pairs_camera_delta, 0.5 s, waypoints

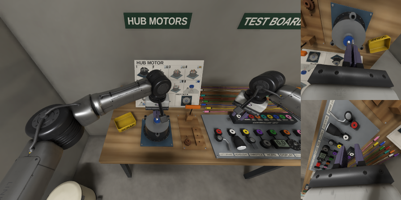R 399 63 533, 0 70 72, -71 -51 49, 22. L 27 60 547, 0 70 71, -100 -1 0, 3. Base. Head 0 46. Camera 610, 0 -70 -72

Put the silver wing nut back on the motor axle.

R: position x=-1 y=+0 z=+0 rotation rx=+0.0 ry=-0.1 rz=+0.0 | L: position x=+7 y=+6 z=+7 rotation rx=+0.2 ry=+0.0 rz=-0.1 grip=-3 | base forward=+0 left=+0 turn_left=+0.0
